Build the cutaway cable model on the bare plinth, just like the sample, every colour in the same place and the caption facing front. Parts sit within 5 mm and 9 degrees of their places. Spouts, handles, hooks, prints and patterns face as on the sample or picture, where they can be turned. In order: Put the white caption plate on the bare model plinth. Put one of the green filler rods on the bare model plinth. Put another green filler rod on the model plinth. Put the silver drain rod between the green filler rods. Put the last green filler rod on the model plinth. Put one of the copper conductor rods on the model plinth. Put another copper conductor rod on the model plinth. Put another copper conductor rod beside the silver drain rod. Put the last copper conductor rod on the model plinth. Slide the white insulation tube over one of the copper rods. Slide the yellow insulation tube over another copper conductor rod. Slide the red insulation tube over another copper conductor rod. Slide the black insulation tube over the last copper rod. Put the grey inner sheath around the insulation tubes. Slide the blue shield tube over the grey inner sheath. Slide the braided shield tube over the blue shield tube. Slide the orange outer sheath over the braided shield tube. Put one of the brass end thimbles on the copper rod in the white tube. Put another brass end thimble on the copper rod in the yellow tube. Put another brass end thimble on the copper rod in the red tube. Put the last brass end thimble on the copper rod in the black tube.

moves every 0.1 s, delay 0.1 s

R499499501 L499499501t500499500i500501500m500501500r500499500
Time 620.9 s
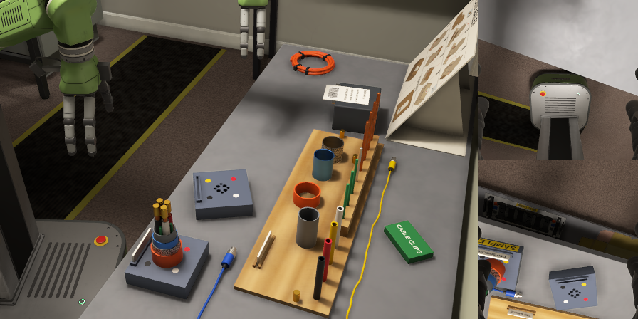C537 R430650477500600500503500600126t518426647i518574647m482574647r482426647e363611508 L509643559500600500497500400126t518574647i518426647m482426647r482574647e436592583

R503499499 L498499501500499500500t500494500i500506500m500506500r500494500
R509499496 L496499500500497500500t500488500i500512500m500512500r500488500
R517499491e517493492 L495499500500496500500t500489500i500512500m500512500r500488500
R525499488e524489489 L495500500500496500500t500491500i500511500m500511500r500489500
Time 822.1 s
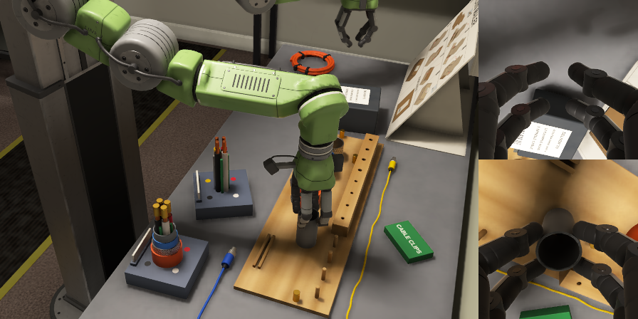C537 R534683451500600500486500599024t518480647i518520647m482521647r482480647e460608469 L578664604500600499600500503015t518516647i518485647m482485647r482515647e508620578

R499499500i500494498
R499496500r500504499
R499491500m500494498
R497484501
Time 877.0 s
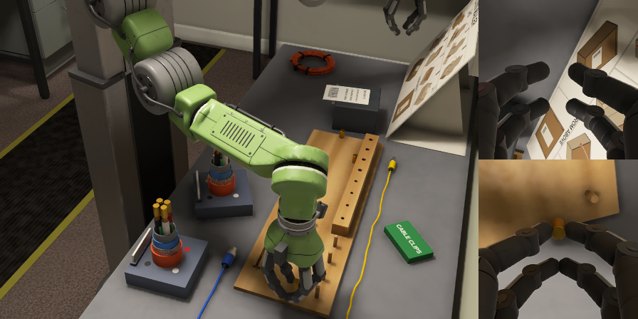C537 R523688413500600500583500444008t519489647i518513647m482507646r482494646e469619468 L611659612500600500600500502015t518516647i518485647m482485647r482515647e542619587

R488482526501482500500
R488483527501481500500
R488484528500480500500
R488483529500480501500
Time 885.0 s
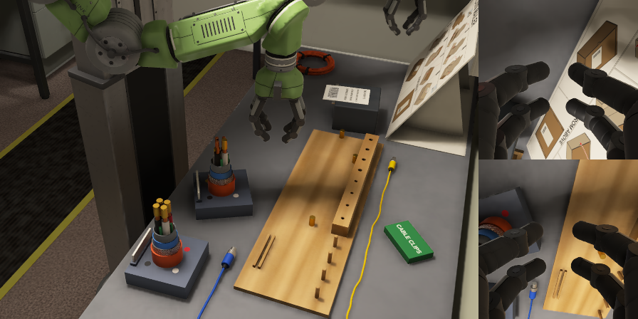C537 R521662491500600499599500483024t519480646i518520646m482520646r482480646e445611490 L611659612500600500600500502015t518516647i518485647m482485647r482515647e542619586

R513507508500519500500e514501501
R513507509500519500500e515500501
R513508509500519499500
R513508509500519499500
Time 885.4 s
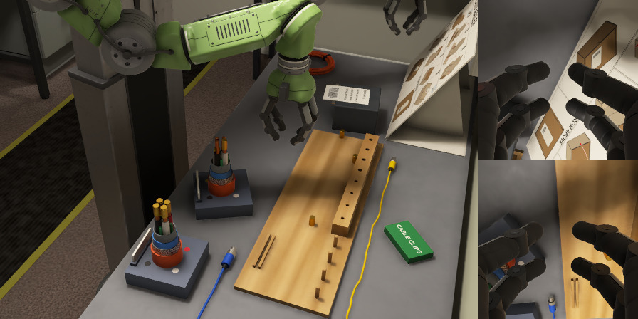C537 R527665495499600500590501456024t519480646i518520646m482520646r482480646e451612490 L611659612500600500600500502015t518516647i518485647m482485647r482515647e542619586

R513507509500519499500
R513506509500519499500
R514507510500519500500
R514507510500519500500
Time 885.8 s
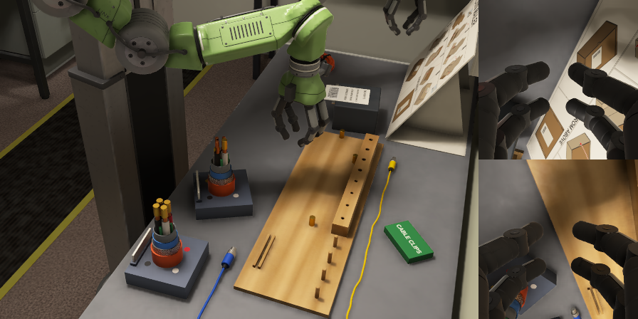C537 R533669499500600499574500433024t519480646i518520646m482520646r482480646e457612491 L611659612500600500600500502015t518516647i518485647m482485647r482515647e542619586

R514507510500519499500
R514507510501519499500
R514507510500519499500
R514507510500519499500
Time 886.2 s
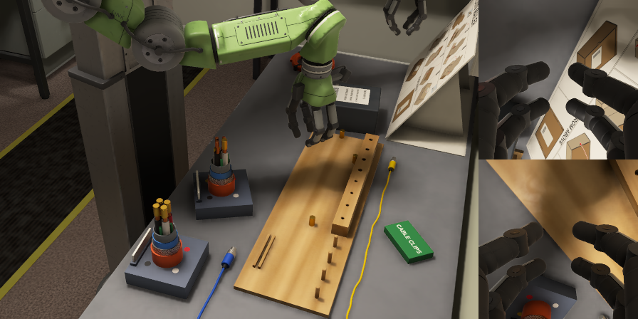C537 R540672503499600500553500415024t519480646i518520646m482520646r482480646e464611492 L611659612500600500600500502015t518516647i518485647m482485647r482515647e542619586

R515506510500519499500
R515507510500519499500
R515507510500519499500
R515507510501519499500
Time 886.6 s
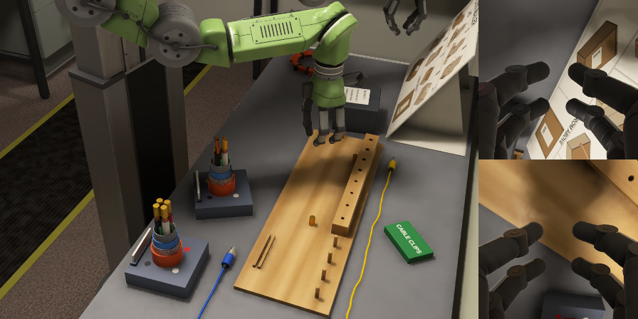C537 R547676507499600499527500404024t519480646i518520646m482520646r482480646e471610494 L611659612500600500600500502015t518516647i518485647m482485647r482515647e542619586

R515507511501519500500
R516507511500519500500
R516506511500519499500
R516506511500519499500
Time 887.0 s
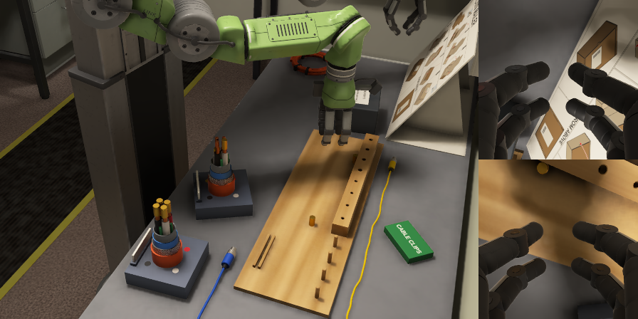C537 R554679512499600500499500400024t519480646i518520646m482520646r482480646e479608496 L611659612500600500600500502015t518516647i518485647m482485647r482515647e542619586

R515508510500518499500
R514509508500516499500
R511512507500513499500
R508514505500510499500
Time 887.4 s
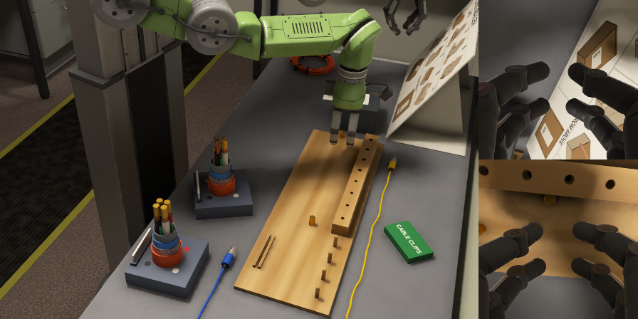C537 R561683516499600500473500404024t519480646i518520646m482520646r482480646e487606499 L611659612500600500600500502015t518516647i518485647m482485647r482515647e542619586

R504513503500506500500
R501509501
R499505500
R498502500501500499500
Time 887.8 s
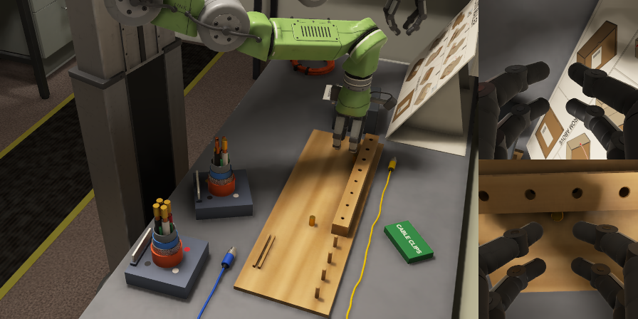C537 R564688518499600500464499407024t519480646i518520646m482520646r482480646e491606500 L611659612500600500600500502015t518516647i518485647m482485647r482515647e542619586

hold
hold
R499502499
R499506499
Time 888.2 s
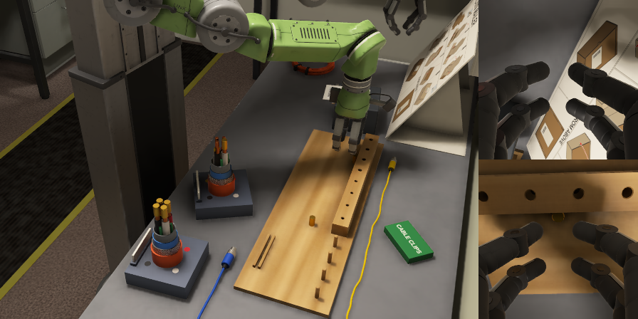C537 R564689518500600500464500407024t519480646i518520646m482520646r482480646e491606500 L611659612500600500600500502015t518516647i518485647m482485647r482515647e542619586

R500509499
R500510499
R500509499
R499508500
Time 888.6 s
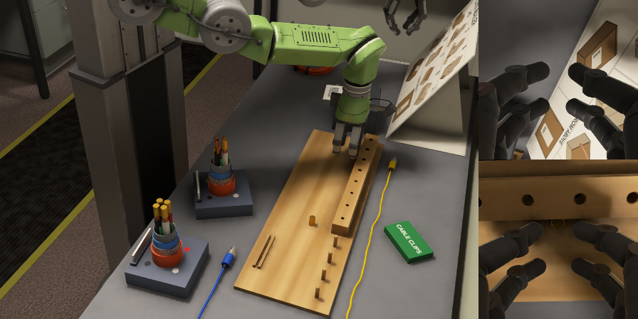C537 R564692518500600500464500407024t519480646i518520646m482520646r482480646e492606500 L611659612500600500600500502015t518516647i518485647m482485647r482515647e542619586

R499505500
R498504500
hold
R499501500
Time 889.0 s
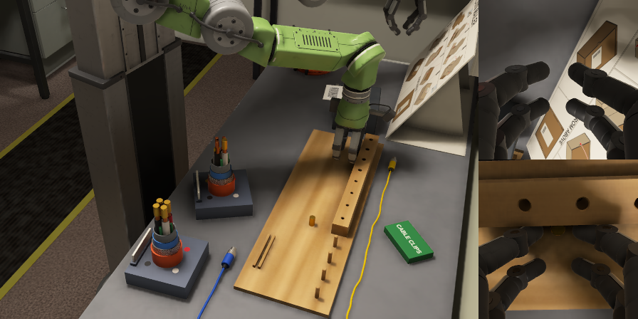C537 R564695518500600500464500407024t519480646i518520646m482520646r482480646e493607501 L611659612500600500600500502015t518516647i518485647m482485647r482515647e542619586

hold
hold
Rt500502500i500498500m500498500r500502500
Rt500504500i500495500m500495500r500505500
R499499499t500504500
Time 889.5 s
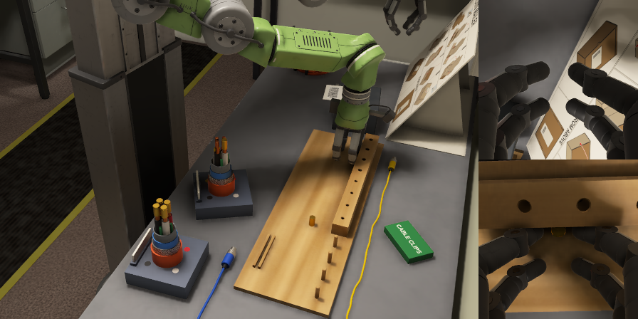C537 R564696518500600500464500407022t519481646i518519646m482519646r482481646e493607501 L611659612500600500600500502015t518516647i518485647m482485647r482515647e542619586

Rt500504500i500495500m500495500r500505500
Rt500504500i500495500m500495500r500505500
Rt500504500i500495500m500495500r500505500
Rt500504500i500495500m500495500r500505500
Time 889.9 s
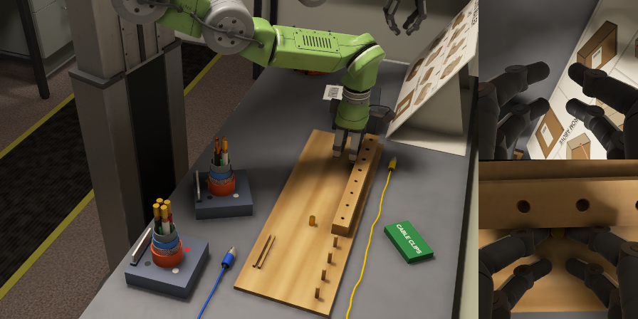C537 R564696518500600500464500407012t519486646i518514647m482513647r482487647e493607501 L611659612500600500600500502015t518516647i518485647m482485647r482515647e542619586

Rt500505500i500495500m500495500r500505500
Rt500499500i500500499m500495500r500505500
Rt500499500i500500499m500495500r500505500
Rt500503499i500495498m500498499r500502499
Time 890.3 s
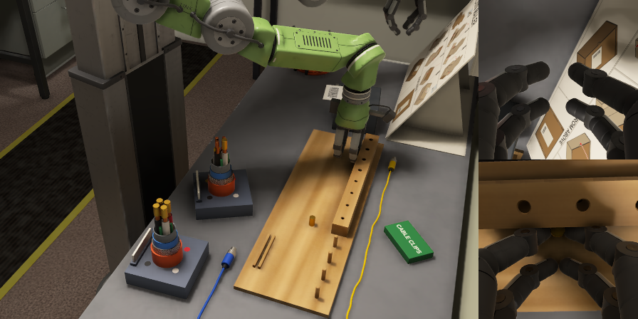C537 R564696518500600500464500407010t519487647i518513647m482507647r482492647e493607501 L611659612500600500600500502015t518516647i518485647m482485647r482515647e542619586

Rt500506498i500492498m500496498r500504498
hold
hold
hold
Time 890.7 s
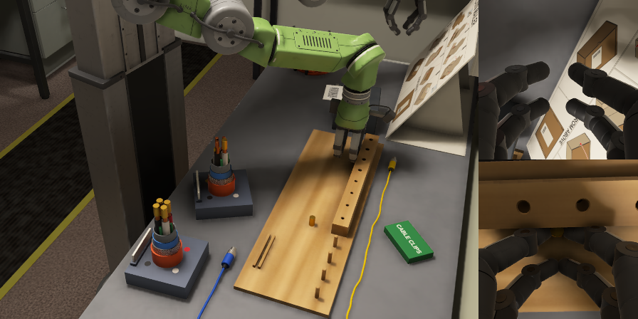C537 R564696518500600500464500407008t519488647i518512647m482506646r482493646e493607501 L611659612500600500600500502015t518516647i518485647m482485647r482515647e542619586

hold
R499498500
R498497500
R498496500
R497495500
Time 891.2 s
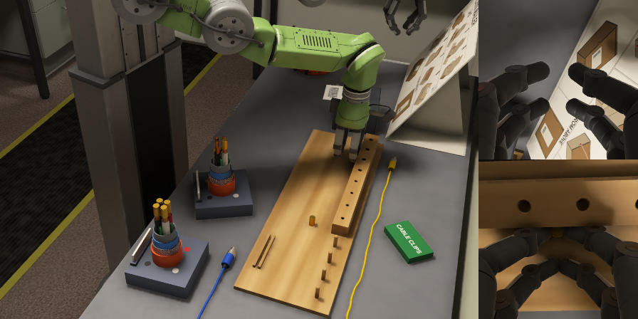C537 R564695518500600500464500407007t519488647i518511647m482506646r482493646e493607501 L611659612500600500600500502015t518516647i518485647m482485647r482515647e542619586

R496493500
R496491501
R497489501
R497490500e497502500 Le501498500
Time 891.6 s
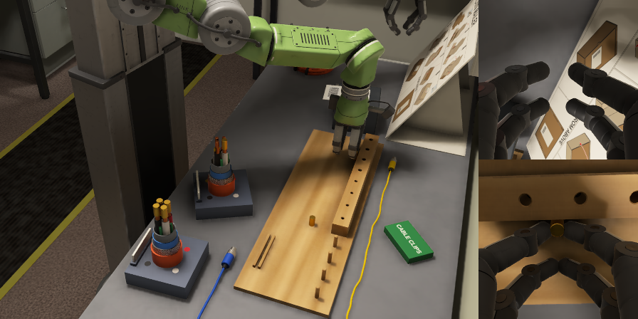C537 R564693518500600500464500407007t519488647i518511647m482506646r482493646e491607500 L611659612500600500600500502015t518516647i518485647m482485647r482515647e542619586

R498492500
R498496500
R498498500
hold
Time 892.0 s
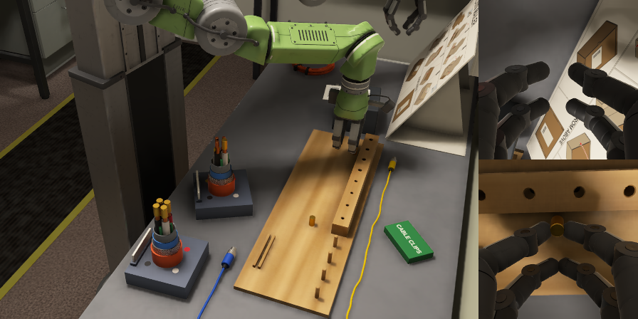C537 R563690518500600500464500407007t519488647i518511647m482506646r482493646e490607500 L611659612500600500600500502015t518516647i518485647m482485647r482515647e542619586

hold
R498493499499499500500
R497486499
R494480498500495500500
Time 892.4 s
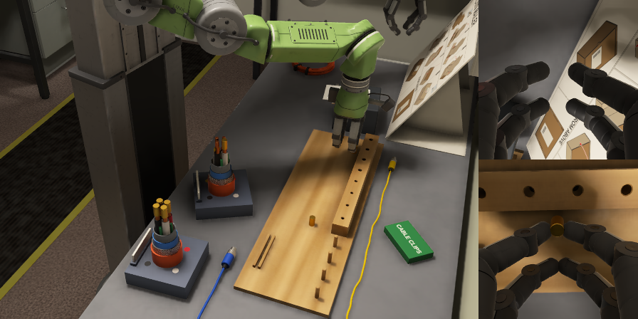C537 R563688518500600500464499407007t519488647i518511647m482506646r482493646e490607500 L611659612500600500600500502015t518516647i518485647m482485647r482515647e541619586

R490479495500491500500
R486483492500487500500
R483487491500484500500
R481490490500482500500
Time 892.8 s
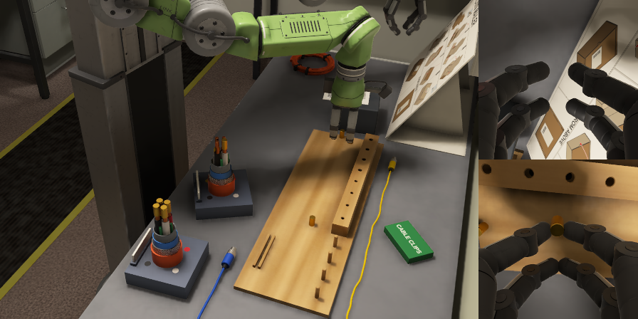C537 R559680516500600500478500402007t519488647i518511647m482506646r482493646e485607499 L611659612500600500600500502015t518516647i518485647m482485647r482515647e541619586

R481491490500481500500
R480491490500480501500
R481491490500481501500
R481492489500481500500
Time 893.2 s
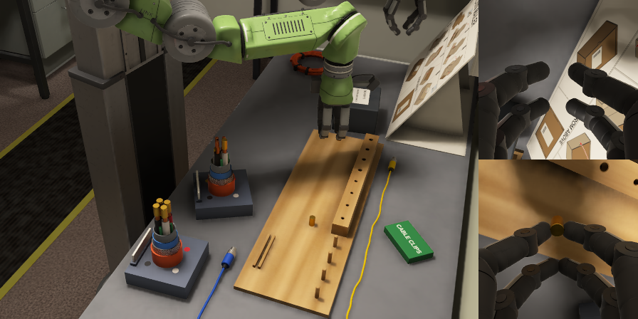C537 R551676512500600500506500400007t519488647i518511647m482506646r482493646e476609496 L611659612500600500600500502015t518516647i518485647m482485647r482515647e542619586

R481492489500481500500
R481491489500481500500
R482491490500481501500
R482492490500481501500
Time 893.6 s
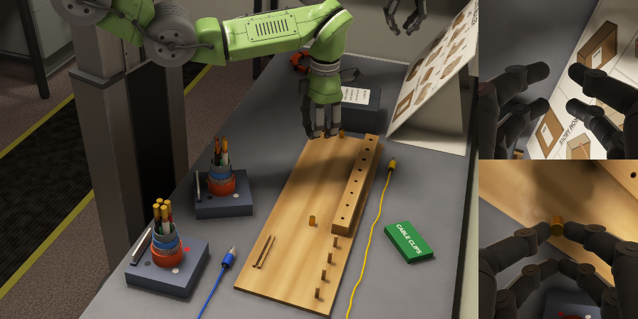C537 R544673507501600500534500406007t519488647i518511647m482506646r482493646e468610494 L611659612500600500600500502015t518516647i518485647m482485647r482515647e542619586

R483491490500481500500
R482492490500481500500
R482491490500480500500e486503497
R482492490499481501500t500504499i500492497e486503497
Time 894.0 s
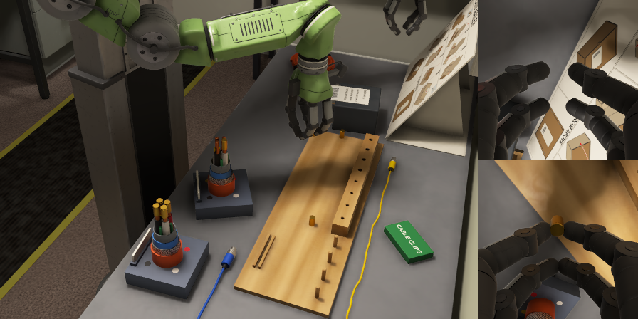C537 R537669503501600500559500419007t519488647i518511647m482506646r482493646e461610492 L611659612500600500600500502015t518516647i518485647m482485647r482515647e542619586

R483492490499481501500e487502497
R483491490500481500500e487500498
R483491491500481500500e486500498
R484491491500481500500e487500498
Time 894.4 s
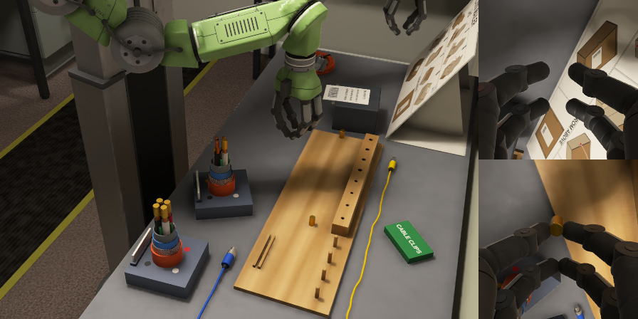C537 R530666499501600500579500439007t519487647i518511647m482506646r482493646e454611491 L611659612500600500600500502015t518516647i518485647m482485647r482515647e542619586

R484492491500481501500e488500498
R483492491500481501500e487499499
R483492491500481500500e486499499
R483491491500481500500e487499499
